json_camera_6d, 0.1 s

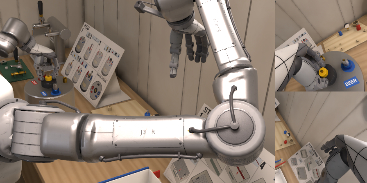R 117 -71 1064, -3 88 48, 58 -37 73, 104, tips 9 -10 133, 25 112 135, 7 113 135, -11 113 131. L -355 -61 1626, -4 88 47, -79 26 -55, 30, tips 15 -28 134, 26 -74 136, 7 -74 135, -11 -43 71. Base. Camera 980, 3 -88 -48
{"right": {"position": [0.117, -0.071, 1.064], "rotation": [-0.816, -0.297, 0.496, 0.578, -0.372, 0.726], "gripper": 0.104, "thumb": [0.009, -0.010, 0.133], "index": [0.025, 0.112, 0.135], "middle": [0.007, 0.113, 0.135], "ring": [-0.011, 0.113, 0.131]}, "left": {"position": [-0.355, -0.061, 1.626], "rotation": [0.611, 0.393, -0.687, -0.791, 0.259, -0.554], "gripper": 0.030, "thumb": [0.015, -0.028, 0.134], "index": [0.026, -0.074, 0.136], "middle": [0.007, -0.074, 0.135], "ring": [-0.011, -0.043, 0.071]}, "base": [0.000, 0.000, 0.000]}

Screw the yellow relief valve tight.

{"right": {"position": [0.117, -0.071, 1.064], "rotation": [-0.816, -0.298, 0.496, 0.578, -0.373, 0.726], "gripper": 0.104, "thumb": [0.009, -0.010, 0.133], "index": [0.025, 0.112, 0.135], "middle": [0.007, 0.113, 0.135], "ring": [-0.011, 0.113, 0.131]}, "left": {"position": [-0.353, -0.060, 1.625], "rotation": [0.880, 0.246, -0.406, -0.474, 0.402, -0.783], "gripper": 0.030, "thumb": [0.014, -0.028, 0.135], "index": [0.026, -0.074, 0.136], "middle": [0.007, -0.074, 0.135], "ring": [-0.011, -0.044, 0.071]}, "base": [0.000, 0.000, 0.000]}
